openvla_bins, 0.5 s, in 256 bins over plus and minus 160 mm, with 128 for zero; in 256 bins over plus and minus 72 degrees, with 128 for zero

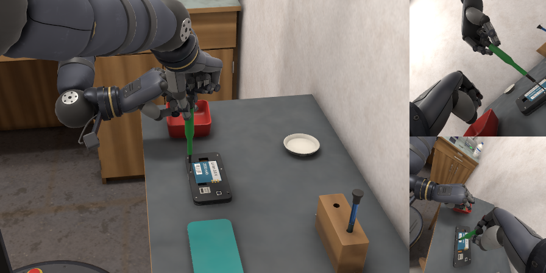R -27 -46 903, 4 83 56, 32 -54 78, 1, tips 16 37 124, 16 62 125, 7 45 63, -10 43 56, -22 42 51. L -26 -57 1036, 85 29 44, -51 69 52, 0, tips 21 -44 81, 17 -48 124, 6 -44 74, -10 -40 66, -23 -38 60. Base. Camera 1489, -1 -83 -56

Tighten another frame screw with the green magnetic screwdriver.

130 127 129 128 67 88 0 128 128 128 128 128 128 128 128 128 128 128 128 128 128 128 128 128 128 128 128 128 0 128 128 128 128 128 128 128 128 128 128 128 128 128 128 128 128 128 128
